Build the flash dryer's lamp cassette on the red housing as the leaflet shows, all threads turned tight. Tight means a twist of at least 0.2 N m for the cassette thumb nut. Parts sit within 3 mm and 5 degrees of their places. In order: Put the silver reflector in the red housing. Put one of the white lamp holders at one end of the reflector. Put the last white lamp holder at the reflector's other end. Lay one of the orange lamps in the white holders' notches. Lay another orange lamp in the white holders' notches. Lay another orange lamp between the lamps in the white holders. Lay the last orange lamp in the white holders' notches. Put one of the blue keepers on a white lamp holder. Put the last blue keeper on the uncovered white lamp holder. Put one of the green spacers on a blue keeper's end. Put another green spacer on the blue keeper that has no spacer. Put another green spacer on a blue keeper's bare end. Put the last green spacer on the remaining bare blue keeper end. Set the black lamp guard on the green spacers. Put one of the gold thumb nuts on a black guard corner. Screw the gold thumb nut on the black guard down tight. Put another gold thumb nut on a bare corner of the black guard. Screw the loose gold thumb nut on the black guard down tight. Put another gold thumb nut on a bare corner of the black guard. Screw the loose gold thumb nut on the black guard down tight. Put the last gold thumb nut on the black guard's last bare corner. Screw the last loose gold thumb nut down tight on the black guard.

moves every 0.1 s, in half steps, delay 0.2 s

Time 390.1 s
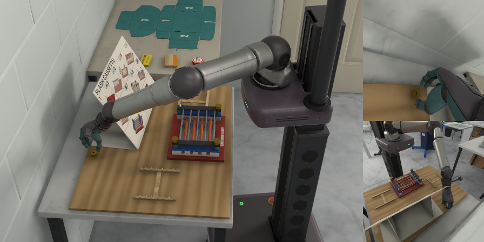C539 R416825604500600500419500558037t515521624i524572625m506573626r490540566l478539559e506721559

R503530503
hold
hold
hold
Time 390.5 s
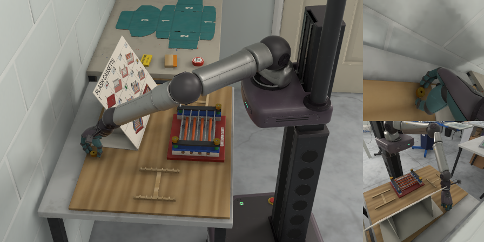C539 R416831604500600500419500558037t515521624i524572625m506573626r490540566l478539559e505727560

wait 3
R501498502
R501496502
hold
hold
Rt500504500i500496500m500494499
hold
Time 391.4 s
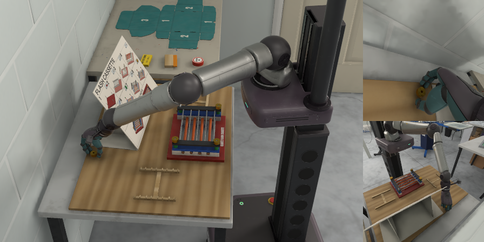C539 R416832604500600500419500558037t515521624i524572625m506573626r490540566l478539559e505728561

Rt500504500i500496500m500495500
Rt500504500i500496500m500496500
Ri500496500m500496500
Rt500504500i500496500m500495500
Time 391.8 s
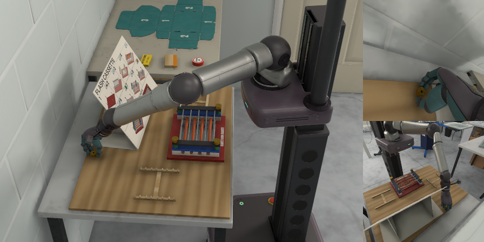C539 R416832604500600500419500558028t515525624i524568625m506567625r490540566l478539559e505727561

Rt500504500i500496500m500496500
Rt500499500i500495500m500495500
Rt500502500i500499500m500499500
Rt500508498i500498499m500498499r500500499l501500499
Rt501514497i499497499m500497498r500500497l501500497
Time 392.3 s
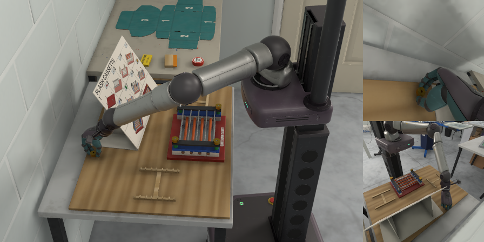C539 R416832604500600500419500558021t515527625i524563626m506562626r490540566l478539559e505727561

Rt501514496i499495498m500495497
Rt501513496i499493498m500493497r500500497l501500497
Rt501512497r500500497
R501488504l500500498
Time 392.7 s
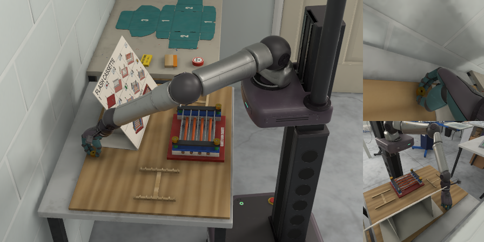C539 R416832604500600500419500558019t515530624i524564625m506562625r490540563l479539557e505727561

R501472504r500500497l500500498
R512454492
R533442470503496503500r500501497l500501498
R558436447
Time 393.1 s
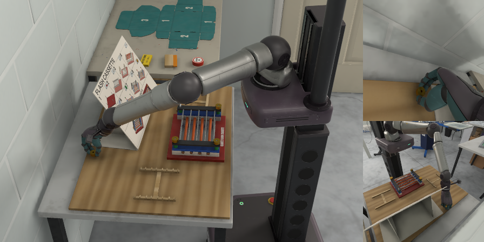C539 R416830604500600500419500558018t516529624i524563625m506561625r490540560l479539554e505726561

R581436432503494503500
R598440433500494500500m500495498r499501499l500501499
R612446448
R622454476496494495500
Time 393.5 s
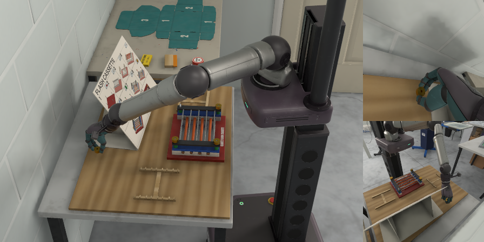C539 R423820597498600501417498556018t516529624i524563625m506561625r490541558l479540552e512715553

R631464507496488493500t500513496r500501499l500501499
R629472539495484491500
R623476561496484493500
R613478579497484497500
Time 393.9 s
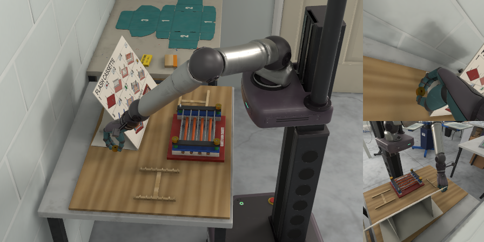C539 R443812591500600500415499553018t516530624i524563625m506561625r490542557l478541551e520695551

R606482589499486498500
R600484597501490502500
R595486602501492502500
R592488607499492504500
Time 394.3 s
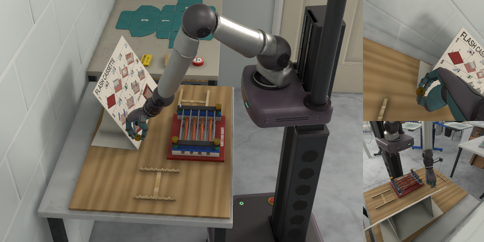C539 R462809603502600499411502546018t515530624i524563625m506561625r490542556l478542551e515675576

R589488610499492504500
R587492613501492504500
R585494613501492502500
R580498609501494502500
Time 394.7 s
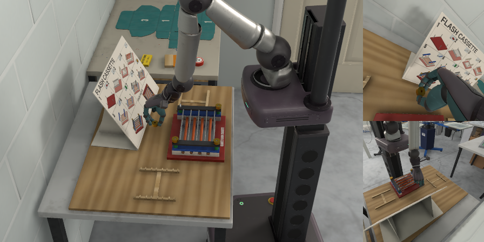C539 R478807620500600500409500541018t515530624i524563625m506561625r490542556l478542551e513669600

R571500601
R563502593498496501500
R558506588
R549508580499498498500
